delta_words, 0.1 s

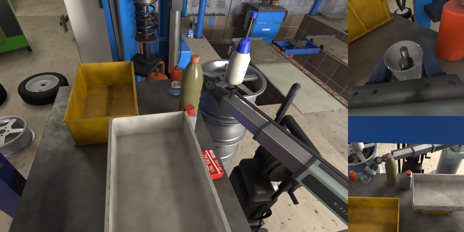R 32 652 907, -86 34 38, 41 0 91, 57. Camera 679, 4 69 72, 100 -5 0

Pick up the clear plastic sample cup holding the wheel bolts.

R right 0 tipaway 0 close 7
